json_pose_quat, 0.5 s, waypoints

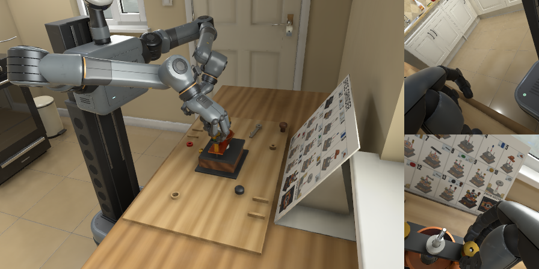R 612 -128 151, -3 14 -99, 99 -10 -4, 19, tips 16 29 123, 25 64 124, 6 64 124, -13 41 60. L 379 119 51, 0 1 -100, 33 94 1, 30, tips 17 -15 108, 27 -78 109, 6 -44 74, -13 -40 66. Base. Camera 1003 -778 610, -48 71 -52, 85 53 -7
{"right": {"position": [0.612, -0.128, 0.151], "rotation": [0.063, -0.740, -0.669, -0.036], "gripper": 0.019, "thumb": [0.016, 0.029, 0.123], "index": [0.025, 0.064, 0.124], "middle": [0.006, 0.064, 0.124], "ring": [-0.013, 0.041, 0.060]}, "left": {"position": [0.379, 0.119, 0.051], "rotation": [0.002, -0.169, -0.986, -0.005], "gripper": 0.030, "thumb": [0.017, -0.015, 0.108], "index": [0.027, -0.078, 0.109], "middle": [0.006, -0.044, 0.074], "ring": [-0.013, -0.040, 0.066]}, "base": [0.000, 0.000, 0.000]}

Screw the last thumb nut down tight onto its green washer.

{"right": {"position": [0.615, -0.129, 0.151], "rotation": [0.071, -0.985, -0.160, 0.000], "gripper": 0.005, "thumb": [0.018, 0.035, 0.121], "index": [0.025, 0.062, 0.123], "middle": [0.006, 0.061, 0.124], "ring": [-0.013, 0.043, 0.056]}, "left": {"position": [0.379, 0.119, 0.052], "rotation": [0.002, -0.169, -0.986, -0.004], "thumb": [0.017, -0.014, 0.108], "middle": [0.006, -0.044, 0.075]}}
